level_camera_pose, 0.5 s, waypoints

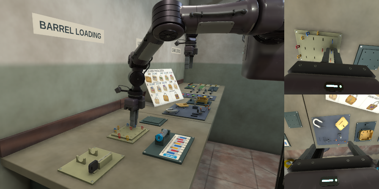R 294 39 1159, 0 100 0, 43 0 90, 110. L -31 289 803, -4 100 1, 44 0 90, 14. Base. Camera 325, 0 19 98, 100 -3 0
R573510540500600500543500590110 L492572451496600501544500590014 B500500500

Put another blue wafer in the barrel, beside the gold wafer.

L492572451496600501544500590000
